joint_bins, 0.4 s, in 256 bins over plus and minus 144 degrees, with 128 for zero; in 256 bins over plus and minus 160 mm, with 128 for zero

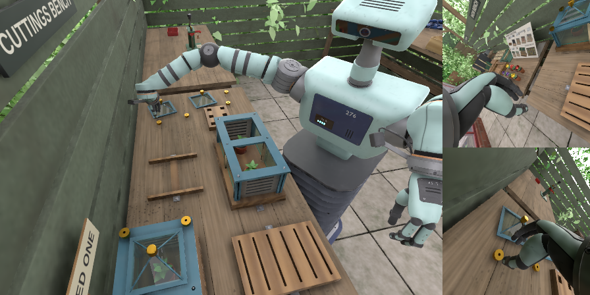R joints 95 83 -121 56 -116 97 -89, 435 -687 66, 0 0 -100, -64 -77 1, 36, tips 12 15 105, 20 64 106, 5 64 106. L joints 129 88 -87 131 130 -122 142, 429 258 293, 0 0 -100, -82 -57 0, 17, tips 13 -24 105, 20 -54 105, 5 -54 105. Torso joints 196. Base. Camera 799 190 690, -48 -54 -69, -74 67 -1

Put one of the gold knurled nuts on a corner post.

126 127 129 128 129 126 130 102 129 131 128 128 126 128 128 125 128 128 128 128 128 128 128 128 54 128 128 128 128 128 128 128 128 128 128 128 128 128
